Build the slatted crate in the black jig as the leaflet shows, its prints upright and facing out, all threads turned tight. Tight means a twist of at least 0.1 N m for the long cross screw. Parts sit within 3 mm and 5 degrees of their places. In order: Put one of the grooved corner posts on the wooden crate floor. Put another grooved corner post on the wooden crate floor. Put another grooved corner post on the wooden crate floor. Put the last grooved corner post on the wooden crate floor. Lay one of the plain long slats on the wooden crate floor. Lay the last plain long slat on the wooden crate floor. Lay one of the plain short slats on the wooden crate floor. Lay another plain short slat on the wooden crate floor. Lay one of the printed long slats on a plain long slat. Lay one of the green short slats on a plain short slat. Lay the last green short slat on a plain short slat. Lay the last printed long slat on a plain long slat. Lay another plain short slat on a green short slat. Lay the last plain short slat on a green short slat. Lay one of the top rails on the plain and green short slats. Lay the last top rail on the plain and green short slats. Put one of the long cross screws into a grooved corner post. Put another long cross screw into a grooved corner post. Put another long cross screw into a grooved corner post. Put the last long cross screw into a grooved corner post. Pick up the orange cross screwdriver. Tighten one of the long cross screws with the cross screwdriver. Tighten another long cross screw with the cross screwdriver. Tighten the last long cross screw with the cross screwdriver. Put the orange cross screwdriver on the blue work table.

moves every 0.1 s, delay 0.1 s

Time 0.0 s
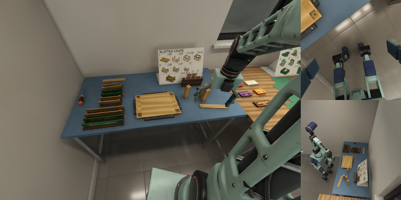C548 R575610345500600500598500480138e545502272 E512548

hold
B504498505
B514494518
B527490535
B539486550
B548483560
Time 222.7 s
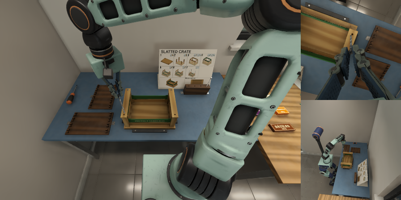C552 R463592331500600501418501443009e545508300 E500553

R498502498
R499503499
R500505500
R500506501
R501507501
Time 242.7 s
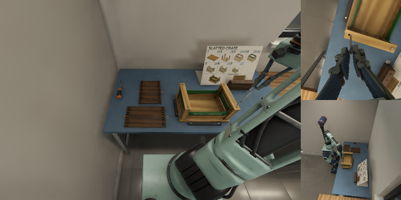C552 R623592344500600500445500584009e564506281 E500553

R500503497
R500503499
R500505500
R501506500
R501507500
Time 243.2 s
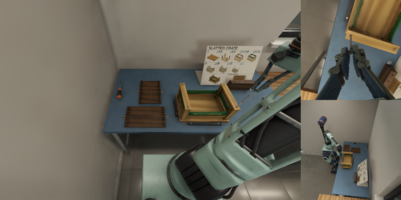C552 R623594343500600500445500584009e564506280 E500553

R501508500
R500509500
R500506500
hold
hold
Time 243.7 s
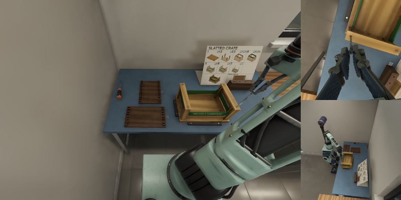C552 R623598343500600500445500584009e565506281 E500553

R500509500
R499519500
R499529500
R499533499
R499536499
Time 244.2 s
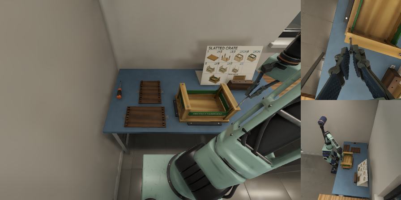C552 R623607343500600500445500584009e567507282 E500553

R499536500
R500536500
R500534500
R500528499
R500521500
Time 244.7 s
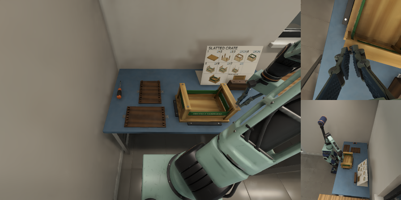C552 R623626343500600500445500584009e573511286 E500553

R500512500
hold
hold
R500502500500523500500
R500502500500546500500
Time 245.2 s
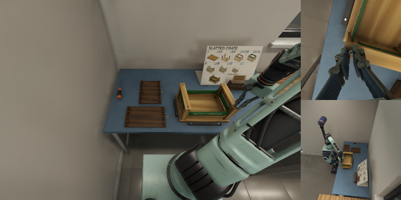C552 R623630343500600500449500586009e575513287 E500553

R500502500500554500500
R500502500500554500500
R500502500499554500500
R500502500499556500500
R500501499500556500500
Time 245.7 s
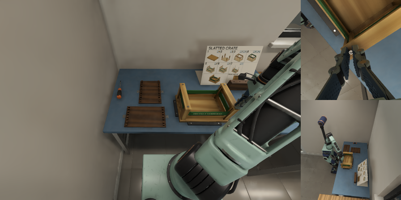C552 R623630343500600500544500590009e570512292 E500553

R500501499500555500500
R500501499500555500500
R500501499500555501500
R500501499500556501500
R500501499499556500500
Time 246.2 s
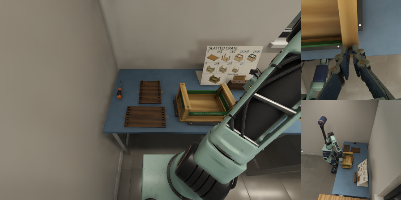C552 R623630343500600501600500510009e566512296 E500553

R499501499499556500500
R499501499500555501500
R499501499500554501500
R499501499500555501500
R499501499500555501500
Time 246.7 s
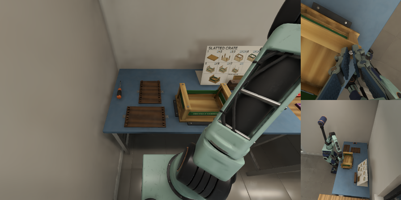C552 R623630343501600501560500420009e562513301 E500553

R499501499500555501500
R499501499499556500500
R499501500499555500500
R499501500500554500500
R499501500500555500500
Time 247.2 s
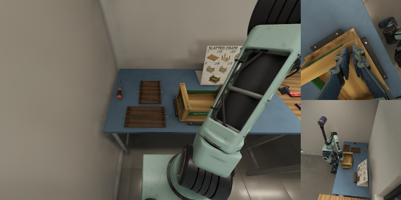C552 R623630343501600500464500407009e557515307 E500553

R499501500500556501500
R499500501500555500500
R499500501500555500500
R499500501500554500500
R500500501500555500500
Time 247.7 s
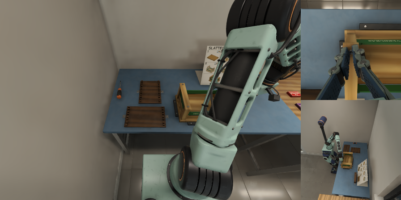C552 R623630343500600500401500483009e551518314 E500553

R500500501500553500500
R500500501500544500500e490511515
R500500501500533500500
R501500501500518499500
hold
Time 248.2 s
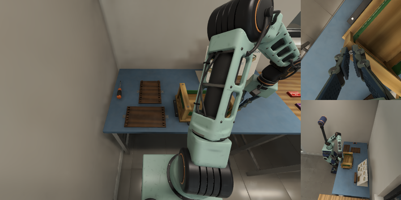C552 R623631343500600500419500559009e547523322 E500553

R501500501
hold
R501500501500500500511
hold
hold
hold
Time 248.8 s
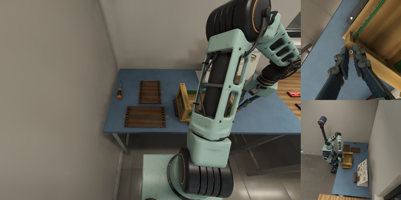C552 R623630343500600500421500561016e546524322 E500553

R499498499500499500500
R497491500500498500500
R493483502500497500540
R479480507500496500500
R463483512500493500500
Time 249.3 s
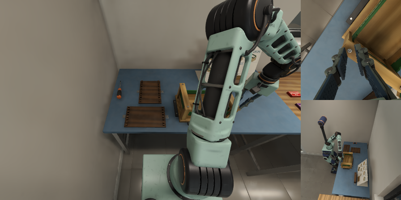C552 R621627343500600500419500559022e544522320 E500553

R452489515500487500500
R448495515500481500500
R447499516500476500500
R448500516500474501500
R448500516499471501500
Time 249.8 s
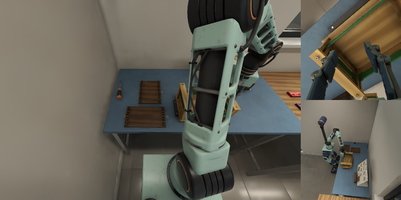C552 R597622351501600500406501534060e529513310 E500553

R447500516499468501500
R446500516500465501500
R448500516500464500500
R449500516500464500500
R448500516500463501500
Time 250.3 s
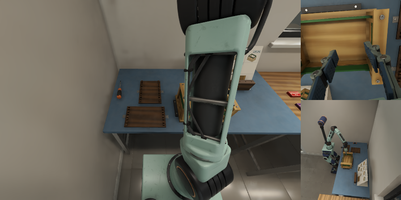C552 R568622359501600500404501473060e521508299 E500553

R448500516500463501500
R448500516500464501500
R447500516500464501500
R447500516500463501500
R447501516500463501500
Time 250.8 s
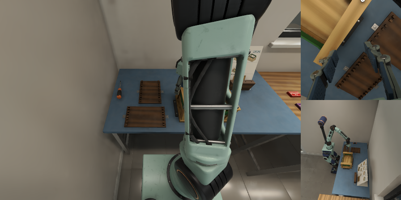C552 R540621368501600500443501418060e517507296 E500553

R448501516500464500500
R448501516500463500500
R448502516500463501500
R447503516500463501500
R447503516500463501500
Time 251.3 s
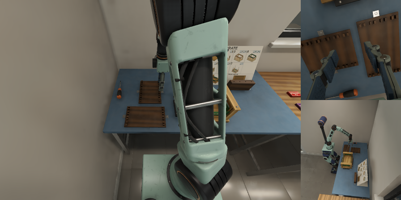C552 R511622376501600500510500400060e511510299 E500553

R447504516500463501500
R449505516500464501500
R448507516501463501500e482517516
R448508516501463501500
R448510516501464501500
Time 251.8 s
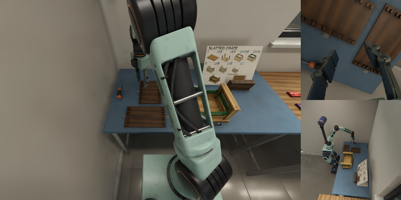C552 R483624385501600500572499430060e502518308 E500553

R451512516500466500500
R450515516500469500500
R450518515501473501500
R453523514501475501500
R456528514501477501500
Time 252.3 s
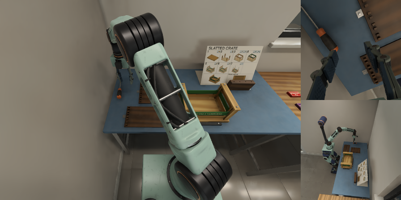C552 R455632393501600500599499484060e492533319 E500553

R463536512500483501500
R472539509500490501500
R484534506501495501500
R494525503501497501500
R499513501
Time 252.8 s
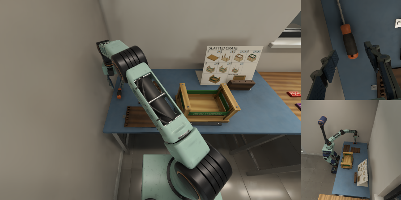C553 R438649398501600499599499512060e483555328 E500553

R500504500
hold
hold
R500508499
R500517498500501500500
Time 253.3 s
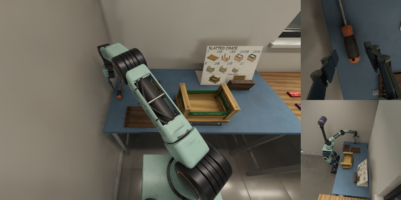C552 R437653398500600500599500514060e483556328 E500553

R500526497
R500528498501501500500
R500526499
R500519500
R500509501
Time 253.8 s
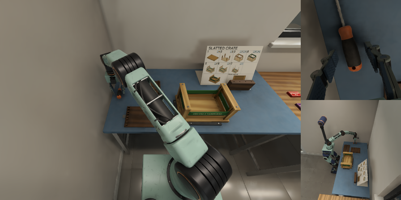C552 R437665397500600500599500512061e481561329 E500553

hold
R500500500
R500500500500500500469
hold
hold
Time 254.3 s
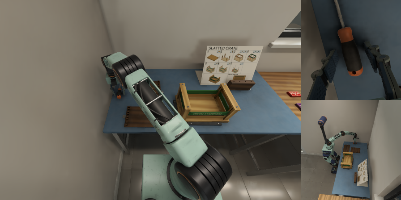C552 R437668398500600501599500512055e481563330 E500553

hold
hold
hold
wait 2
R500491499
R500480499
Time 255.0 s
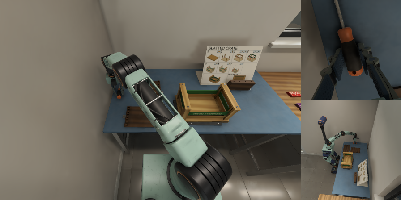C552 R437667397500600500599500512033e481563330 E500553

R499465500
R500455500
R500448500
R500446500
R500447500
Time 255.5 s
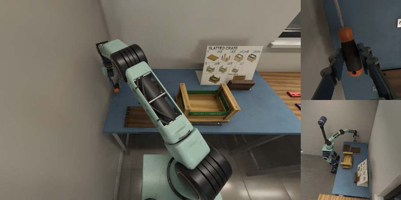C552 R437645397500600501599500512033e483553327 E500553

R500449500
R500455500499502500500
R500463500499505500500
R501478500499509500500
R503488500499513500500
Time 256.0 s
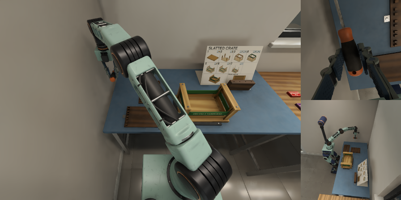C552 R437621397500600500600500507033e486546324 E500553

R506494501496521500500
R509495501494528501500
R510499501491531502500
R510499500488533505500
R510500500486533508500
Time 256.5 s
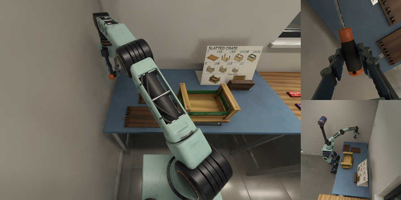C552 R441619398496599490592500461033e488549328 E500553

R510500500485531511500
R509502500485530514500
R506504501485529517500
R504506501485526521500
R502508501487524524500e535484503
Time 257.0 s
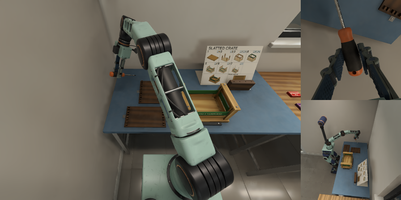C552 R445620398460588473556500417033e502547334 E500553

R501509501488522526500e536487503
R500509500489520528500
R501509500491517531500
R500509500492514533500
R500509500494512534500
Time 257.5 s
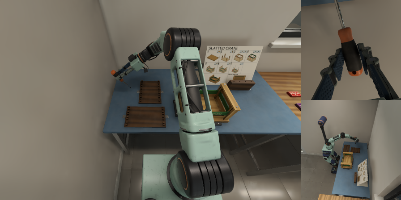C552 R446625398414548481522500402033e523544338 E500553

R500510501495509534500
R500510501497506531500
R500511501498504526500
R500513499499502516500
R500515499500501507500
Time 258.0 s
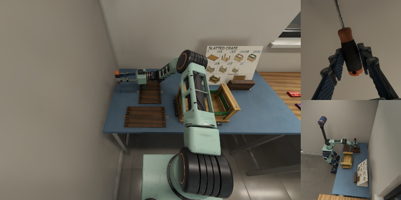C552 R446631398401495491509500400033e540568348 E500553

R500513500500500502500
R500511499
R502509500500500500500
R506508500
R511508501500500498500
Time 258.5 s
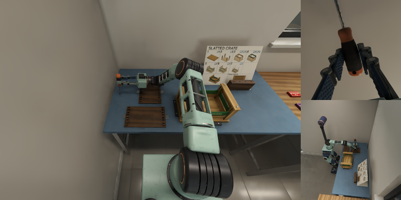C552 R446636398401490491509500400033e540578350 E500553

R515509501501500494500
R516509502501501490500
R515508501501501487500e499475497
R509505501501500481500
R504502500502499476500
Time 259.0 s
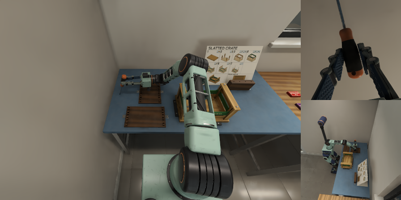C552 R454638399400504492508500400033e542572349 E500553

R502499500503500473500
R504498501502500473500
R503496501502500474500
R502497500502499474500
R501497499502499474500
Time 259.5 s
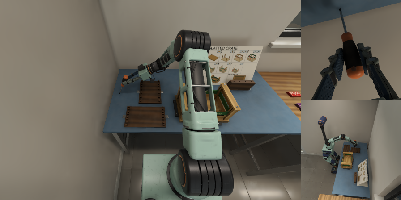C552 R455637399414550493509500400032e531547340 E500553

R502497500502500474500
R502498500502500474500
R502498500502500474500
R501498501502500479500
R500498501502500485490
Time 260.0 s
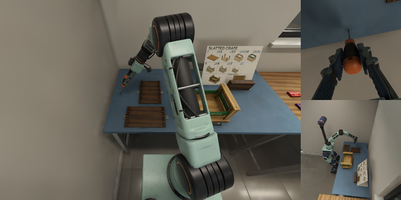C552 R457636399446584495509500400032e513534329 E500553

R501500500501500492490
R500500499500500497490
hold
R500501500
hold
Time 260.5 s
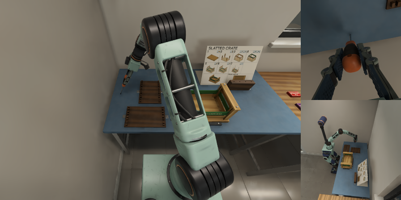C552 R457635399455589496508500400031e507532326 E500553

hold
R500491499500499500500
R500481499500497500500
R501470500500494499500
R503466500500490499500
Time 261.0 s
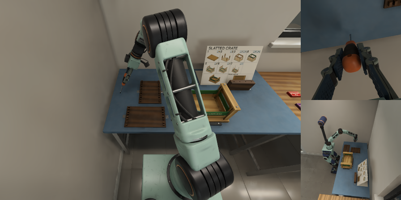C552 R457630399455589495512500401031e507531325 E500553

R506467499501482498500
R509470498501475498500
R512471498500472498500
R514472498501471498500
R514476497501470498500
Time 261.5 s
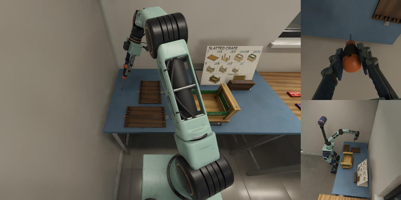C552 R462613398465591480550500413031e509533328 E500553

R516480497502469497500
R518483497502467497500
R520482496503465498500
R522482497503464499500
R523483497503463499500
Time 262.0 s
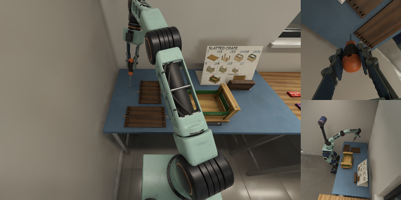C552 R472602397485594469591501458031e508543334 E500553

R525486496503463499500
R525488496504463499500
R527488496504463500500
R527489496504463500500
R527490497504463501500
